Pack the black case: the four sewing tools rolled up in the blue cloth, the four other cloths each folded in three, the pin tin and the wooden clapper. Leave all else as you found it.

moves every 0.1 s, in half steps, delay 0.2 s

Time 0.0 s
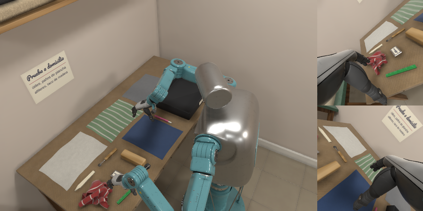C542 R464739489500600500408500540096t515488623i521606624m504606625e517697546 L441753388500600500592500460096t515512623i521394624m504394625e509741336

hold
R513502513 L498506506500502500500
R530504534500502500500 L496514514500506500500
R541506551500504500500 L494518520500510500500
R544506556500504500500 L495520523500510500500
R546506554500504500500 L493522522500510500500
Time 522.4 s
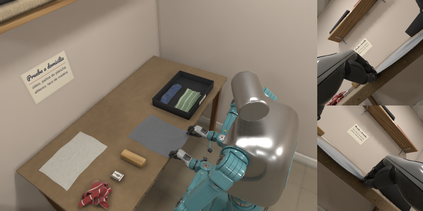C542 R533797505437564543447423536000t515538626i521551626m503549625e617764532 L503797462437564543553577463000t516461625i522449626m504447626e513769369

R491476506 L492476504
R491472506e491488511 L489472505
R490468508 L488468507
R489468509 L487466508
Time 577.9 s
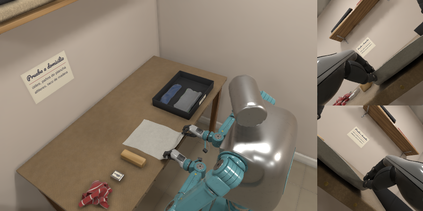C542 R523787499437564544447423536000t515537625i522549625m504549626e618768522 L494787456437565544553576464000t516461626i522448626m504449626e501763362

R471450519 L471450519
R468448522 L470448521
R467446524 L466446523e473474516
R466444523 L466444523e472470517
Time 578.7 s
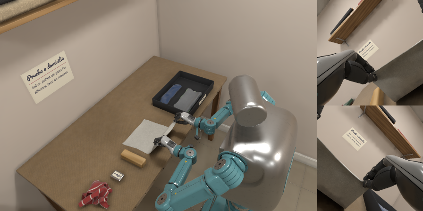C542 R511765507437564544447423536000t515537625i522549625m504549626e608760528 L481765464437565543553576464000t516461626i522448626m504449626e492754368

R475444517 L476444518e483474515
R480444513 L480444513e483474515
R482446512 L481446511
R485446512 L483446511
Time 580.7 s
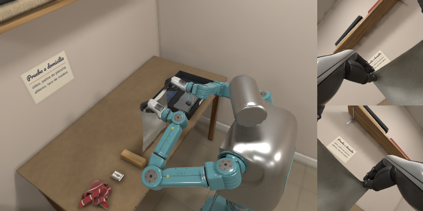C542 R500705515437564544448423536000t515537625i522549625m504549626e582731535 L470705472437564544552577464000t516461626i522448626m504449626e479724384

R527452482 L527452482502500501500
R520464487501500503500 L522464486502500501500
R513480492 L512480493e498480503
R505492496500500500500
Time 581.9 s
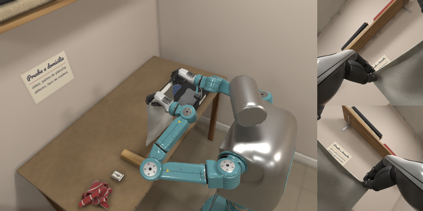C542 R508690510435562545449421535000t515537625i522549625m504549626e577722534 L478690467435562545551579465000t516461626i522448626m504449626e478715388

hold
hold
hold
hold
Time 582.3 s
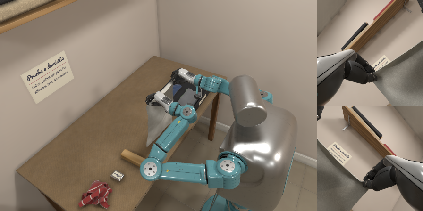C542 R508690510435562545449421535000t515537625i522549625m504549626e577722534 L478690467435562545551579465000t516461626i522448626m504449626e478715388

hold
hold
hold
hold
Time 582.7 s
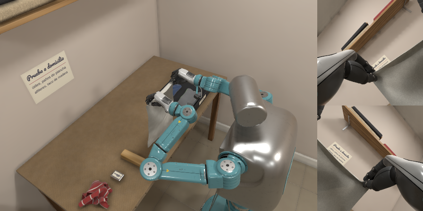C542 R508690510435562545449421535000t515537625i522549625m504549626e577722534 L478690467435562545551579465000t516461626i522448626m504449626e478715388

hold
hold
hold
hold
hold
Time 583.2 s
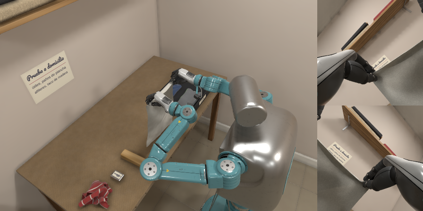C542 R508690510435562545449421535000t515537625i522549625m504549626e577722534 L478690467435562545551579465000t516461626i522448626m504449626e478715388

hold
hold
hold
hold
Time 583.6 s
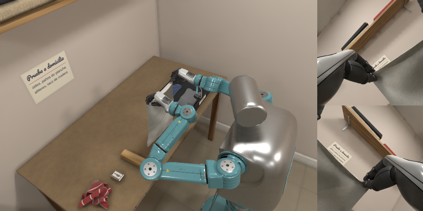C542 R508690510435562545449421535000t515537625i522549625m504549626e577722534 L478690467435562545551579465000t516461626i522448626m504449626e478715388

hold
hold
B500496500
B501488500
R501500503 B502478500
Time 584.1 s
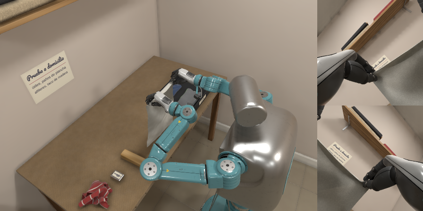C542 R508690510435562545449421535000t515537625i522549625m504549626e577722534 L478690467435562545551579465000t516461626i522448626m504449626e478715388

B504468500
B504459500
B505452501
B505446501
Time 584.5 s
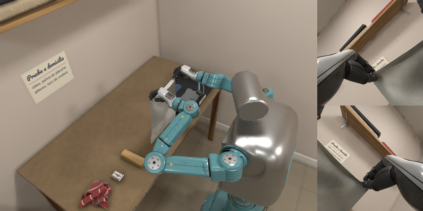C542 R513690519435562545449421535000t515537625i522549625m504549626e581722542 L483690476435562545551579465000t516461626i522448626m504449626e482715396

B506441500
B506437500
B507434501
B507432501
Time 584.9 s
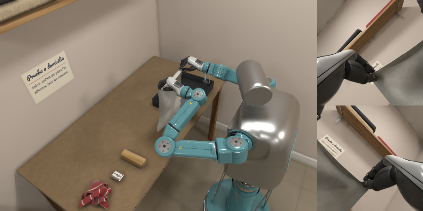C542 R525690540435562545449421535000t515537625i522549625m504549626e592722562 L495690497435562545551579465000t516461626i522448626m504449626e493715416

B507432500
B506434500
B506436500
B506440501
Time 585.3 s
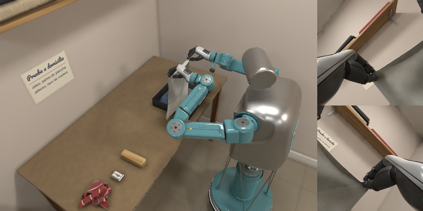C542 R539690567435562544449421535000t515537625i522549625m504549626e606722588 L509690524435562545551579465000t516461626i522448626m504449626e508715442

B506446501
B505452500
B504459500
B503467500
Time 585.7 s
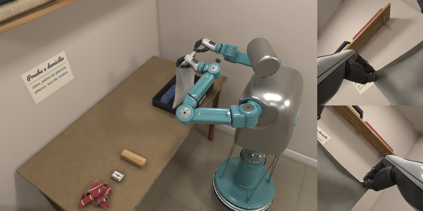C542 R551690589435562544449421535000t515537625i522549625m504549626e619722612 L521690546435562545551579465000t516461626i522448626m504449626e521715465

B502477500
B501486500
hold
hold
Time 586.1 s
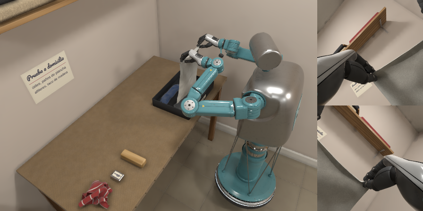C542 R558690601435562544449421535000t515537625i522549625m504549626e626722625 L528690558435562544551579465000t516461626i522448626m504449626e528715478

hold
hold
hold
hold
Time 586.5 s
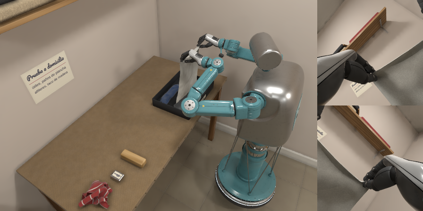C542 R558690600435562544449421535000t515537625i522549625m504549626e627722626 L528690557435562545551579465000t516461626i522448626m504449626e529714479

hold
hold
R506506499498500499500 L506506499498500499500
R511514498498500496500 L511512498498500496500
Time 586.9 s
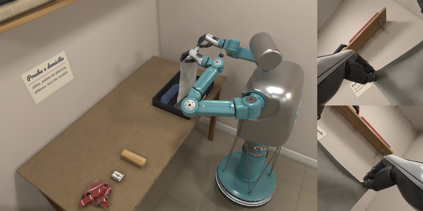C542 R558690601435562544449421535000t515537625i522549625m504549626e627722626 L528690558435562545551579465000t516461626i522448626m504449626e529715479

R516518498497500493500 L516518498497500493500
R518520498496500492500 L518520498496500492500
R519522496496500492500 L521524497493500493500
R519524496494502491500 L519526496493500493500
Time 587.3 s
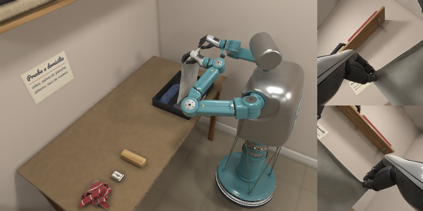C542 R560693600437564543447423536000t515537625i522549625m504549626e627723626 L531693557437564544553577464000t516461626i522448626m504449626e529715480

R519526496494502491500 L518526495494500491500
R517528497494500491500 L517526497494500491500
R511528498494500491500e508500506 L513526499492500490500
R506526499492500490500e511490509 L507526500492500490500
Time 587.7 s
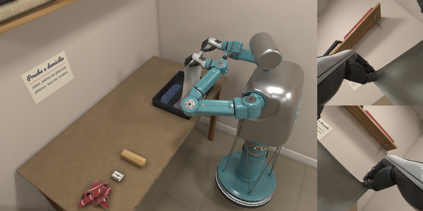C542 R564699599441570541442428539000t515537625i522549625m504549626e628725626 L535699556441570541557572460000t516461626i522448626m504449626e530717483

R501526503492500487500e507496504 L499528502493500488500
R495528504492500487500e503506499 L492528504492500487500
R487530508490500486500 L487530508490500486500
R481532511490500486500 L482532512491500484500
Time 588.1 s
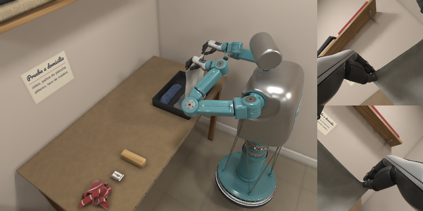C542 R566705599447576537437435543000t515537625i522549625m504549626e629725627 L536705556447576537563565457000t516461626i522448626m504449626e530719484

R476534515489500483500 L476534515489500483500
R472534517488500482500 L472534517488500482500
R467534521488500482500 L467536521488500482500e501508496
R464538522486500481500 L464536522489500481500
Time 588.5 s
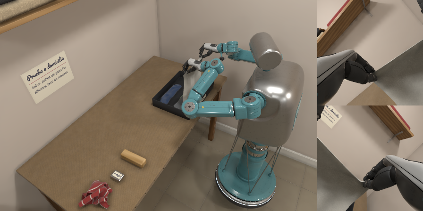C542 R562712602456584530430446548000t515537625i522549625m504549626e630728626 L532712559456585530570553452000t516461626i522448626m504449626e531722484

R463538523486500481500 L461536522487500480500
R460536524487500480500 L460536524487500480500
R459534526489500481500 L459536526486500481500
R459534526488500482500 L459536526488500482500
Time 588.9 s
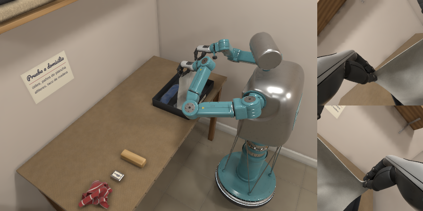C542 R554720606469592522424462553000t515537625i522549625m504549626e629730625 L525720563469593521576538448000t516461626i522448626m504449626e531724484

R459534526488500482500 L459534526488500482500
R460532524487500484500 L460532524489500483500
R463530523488500485500 L463528523491500484500
R467528521490500486500 L467528521491500484500
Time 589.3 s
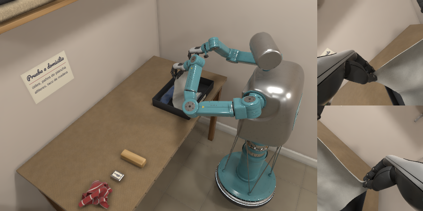C542 R546728611482598513420478556000t515537625i522549625m504549626e626730623 L517728568482598512581522445000t516461625i522448626m504449626e532725487

R470524521492500487500 L469524518490500486500
R473522516493500488500 L473522516493500488500
R480518513494500491500 L478518514494500491500
R484514509494500494500 L483514511494500494500
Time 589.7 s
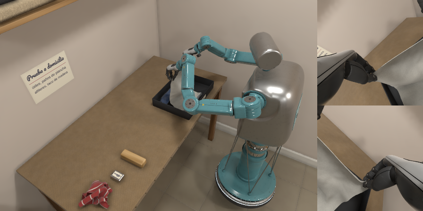C542 R540734616493600505418491557000t515537625i522549625m504549626e622728620 L510734573493600504582508444000t516461625i522448626m504449626e533723492

R491508506
L497502501
R500500500 L500500500
hold
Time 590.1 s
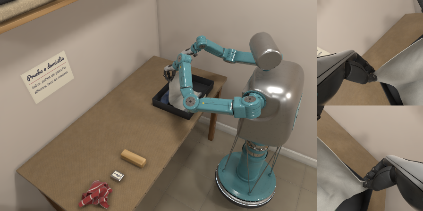C542 R537736617497600502418496557000t515537625i522549625m504549626e619727618 L507736574497600501582503443000t516461625i522448626m504449626e534722495

hold
hold
hold
hold
hold
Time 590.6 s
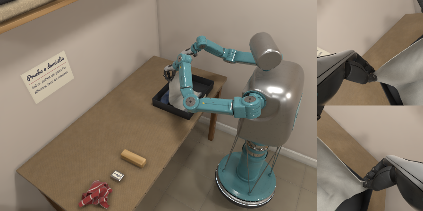C542 R537736617496600502418496557000t515537625i522549625m504549626e619727618 L507736574497600502582504443000t516461625i522448626m504449626e534722495

hold
hold
hold
hold
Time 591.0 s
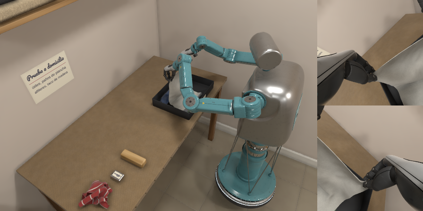C542 R537736617496600502418496557000t515537625i522549625m504549626e619727618 L507736574497600502582504443000t516461625i522448626m504449626e534723495

hold
hold
hold
hold
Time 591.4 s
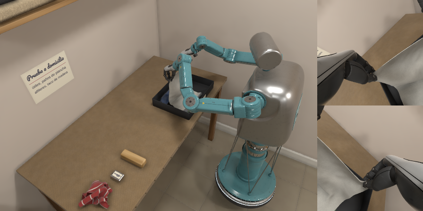C542 R537736617496600502418496557000t515537625i522549625m504549626e619727618 L507736574497600502582504443000t516461625i522448626m504449626e534723495

hold
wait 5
R501498498 L501498498
R509490494503500502500 L509490494505500503500
R518478488506500509500 L518480488506500509500
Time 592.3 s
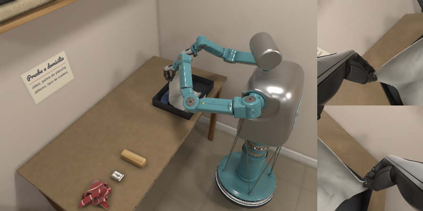C542 R537736617496600502418496557000t515537625i522549625m504549626e619727618 L507736574497600502582504443000t516461625i522448626m504449626e534723495

R525470481508500513500e518502517 L525474481508500513500
R530466479510500514500 L529470478510500514500e490500472
R533462476512500515500 L533466476512500515500
R534458474512500518500 L534462474511500517500
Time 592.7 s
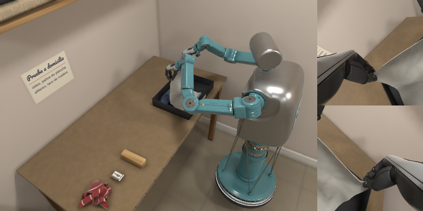C542 R540732615491599506418489557000t515537625i522549625m504549626e622727620 L510733572491599506582511444000t516461625i522448626m504449626e533724492

R538456472512500518500 L537462474512500518500
R539456473512500518500 L537462474511500519500
R537456474512500518500 L537462474511500519500
R535458473512500518500 L537460474514500519500
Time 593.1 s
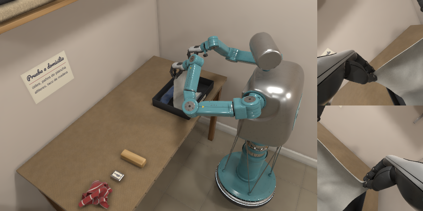C542 R547724610479597515421474555000t515537625i522549625m504549626e625727623 L517725567479597515580526445000t516461625i522448626m504450626e531724486

R534460474512500518500 L537462474512500518500
R533462476512500518500 L535466476512500518500
R533462479514500519500 L535466476512500518500
R533462479514500519500 L535464476511500519500
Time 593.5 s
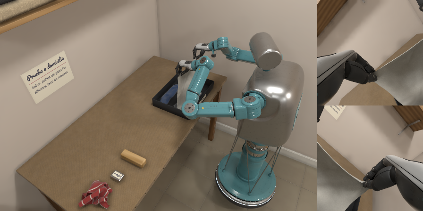C542 R554714604466591524425458552000t515537625i522549625m504549626e626726624 L524716562465591524575542448000t516461625i522448626m504450626e531723483

R533462476513500520500 L538462475513500520500
R532462478513500520500e505472511 L539464473513500520500e497480498
R530464479514500519500e513450520 L537466474514500519500e496474495
R528468483512500518500e518438524 L533468479512500518500e495458489
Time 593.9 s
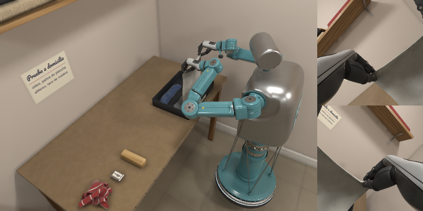C542 R561706600453582532433443547000t515537625i522549625m504549626e626724625 L532708557453582533567557453000t516461625i522447626m504450626e530721482

R520476487508500513500e517446518 L524476485508500513500e494450487
R513484492504500508500e512462511 L517486489504500508500e496454485
R505494496502500504500e505480503 L508494496502500504500e498474492
R501498498
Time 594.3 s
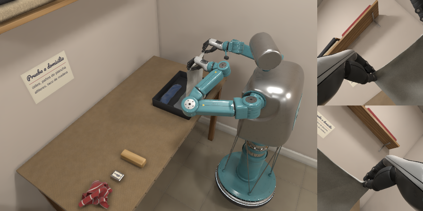C542 R566699596443572539441431541000t515537625i522549625m504549626e630713629 L538701552443572540559569459000t516461625i522447626m504451626e529713480

hold
R500500500 L500502500
hold
R500502500
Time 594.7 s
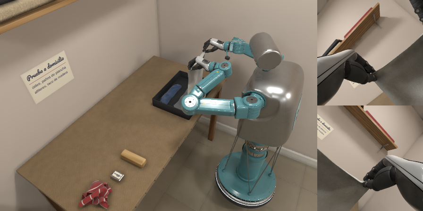C542 R567698596442571540442429540000t515537625i522549625m504549626e631711630 L539701552442571540558571460000t516461625i522447626m504451626e528710479

hold
R500502500 L500502500
hold
hold
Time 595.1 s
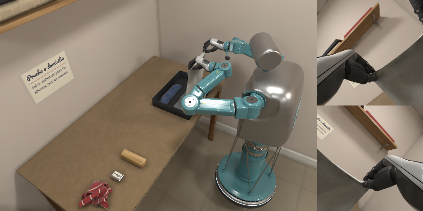C542 R567698596442571540442429540000t515537625i522549625m504549626e631711630 L539701552442571540558571460000t516461625i522447626m504451626e528710479

hold
hold
R500506500499500497500 L497508501498500499500
R497514501498500496500 L497514501498500496500
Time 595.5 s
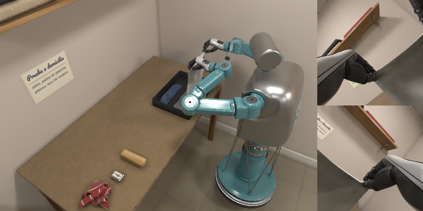C542 R567698596442571540442429540000t515537625i522549625m504549626e631711630 L539701551442571540558571460000t516461625i522447626m504451626e528710479

R496520502496500495500 L497522501496500495500
R496524502496500492500 L496526502496500492500
R495524504494500491500 L495528504494500491500
R491524506494500491500 L491526506494500491500
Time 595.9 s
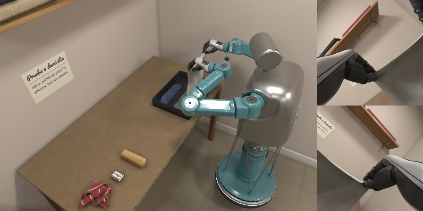C542 R566701596443573539440431541000t515537625i522549625m504549626e631713630 L539704552443573539560569459000t516461625i522447626m504451626e528712478

R487526508494500491500 L487526508494500491500
R485526512493500488500 L483526511493500488500
R481526514492500487500 L478526514492500487500
R477528516490500486500 L477528516490500486500
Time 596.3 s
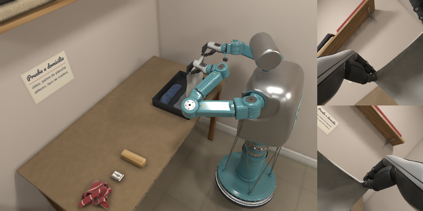C542 R565706597448578536436437544000t515537625i522549625m504549626e631716630 L537710553448578536564563456000t516461625i522447626m504451626e528715478

R475530517490500486500 L473530518490500486500e501506496
R472530517488500485500 L472530520491500484500
R470530521488500485500 L470530521489500483500
R468530522489500483500 L467530521489500483500
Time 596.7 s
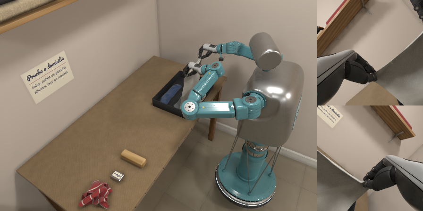C542 R560713600457585530430447548000t515537625i522549625m504549626e632718630 L533716556456585530570553452000t516461625i522447626m504451626e529717477

R468532522489500483500e498502499 L465530524489500483500
R467532521489500483500 L465530524489500483500
R467530524488500485500 L465528524489500483500
R466530523488500485500 L463528523489500483500
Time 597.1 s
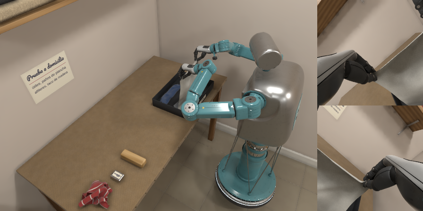C542 R554720604467592523424460552000t515537625i522549625m504549626e631720629 L526723560467592523576540448000t516461625i522447626m504451626e529719478

R466528523488500485500 L465528524490500486500
R467528521491500484500 L466528523490500486500
R468526522490498486500 L467526521490500486500
R470526521492500487500 L468524522493500486500
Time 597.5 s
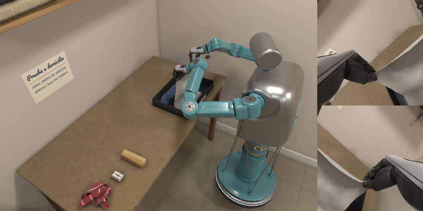C542 R547726609479597515421474555000t515537625i522549625m504549626e629721628 L519729565479597515580526445000t516461625i522447626m504451626e530720481

R472524520492500487500 L470522521492500487500
R475522517492500490500 L473520518493500488500
R477518516492500490500 L476518515494500491500
R480516513494500491500 L478516514494500491500
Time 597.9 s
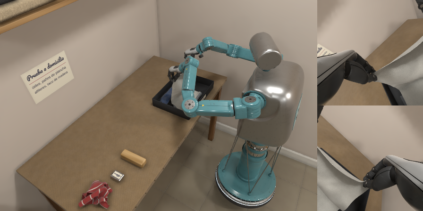C542 R541732613489599508418487556000t515537625i522549625m504549626e625721625 L512735570489599508582513444000t516461625i522447626m504451626e531720486

R483512511494500494500 L482514512496500492500
R487510508496500495500 L487510508496500495500
R494506506 L492506504
Le498492499
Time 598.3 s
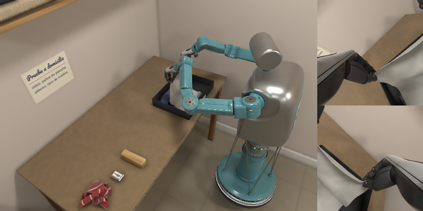C542 R537735616496600503418495557000t515537625i522549625m504549626e622720623 L508739573496600503582505443000t516461625i522447626m504451626e532720490

hold
hold
hold
L500500500
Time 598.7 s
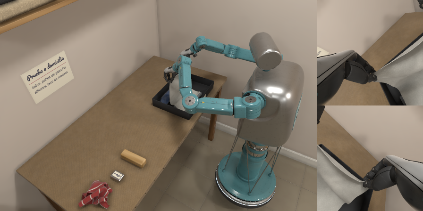C542 R536736616497600502418496557000t515537625i522549625m504549626e621720622 L507739573497600502582504443000t516461625i522447626m504451626e532719490

hold
hold
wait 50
R508502496 L506502499499500497500
R517506492499500497500 L511506498
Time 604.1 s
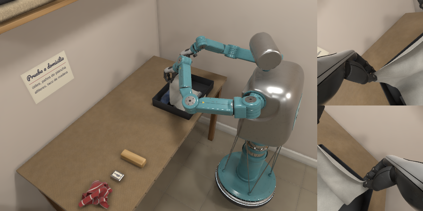C542 R536736617497600502418496557000t515537625i522549625m504549626e621720622 L507739573497600502582504443000t516461625i522447626m504451626e532719490

R523508491498500496500 L515508496498500499500
R527510489 L516510494497500498500
R526512486498500496500 L516512494498500496500
R526512486498500496500 L517512492498500496500
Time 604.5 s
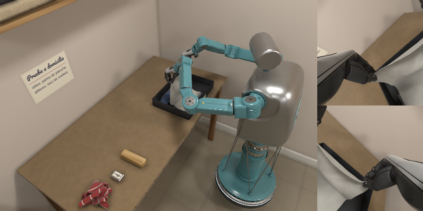C542 R539737615498600501418498557000t515537625i522549625m504549626e623721623 L509740573498600501582503443000t516461625i522447626m504451626e532719490

R523512487498500496500e513504509 L517514489498500496500
R523516487498500496500 L518518488498500496500
R523520484496500495500 L519522489498500496500
R523524484496500495500 L520524487496500495500
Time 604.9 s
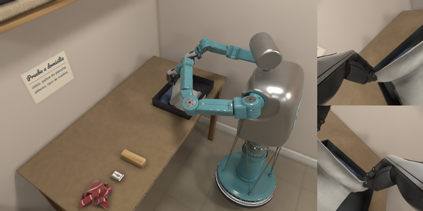C542 R545740612500600500418500557000t515537625i522549625m504549626e626723625 L513743571500600500582500443000t516461625i522447626m504451626e532721489

R523526484496500495500 L520526484496500495500
R523528484496500495500 L523528484496500495500
R523530484496500495500 L523528484496500495500
R523532487497500493500 L523530484496500495500
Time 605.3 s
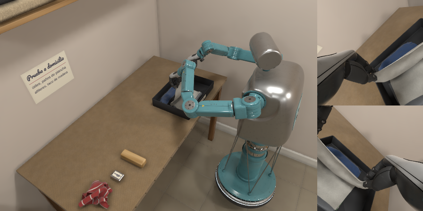C542 R550745609503600498418504557000t515537625i522549625m504549626e628726626 L517748568503600498582496443000t516461625i522447626m504451626e532724486

R523530487497500493500 L522530486496500495500
R522530486 L522530486496500495500
R519528486498500496500 L522528486496500495500
R518528488496500495500 L520526487498500496500
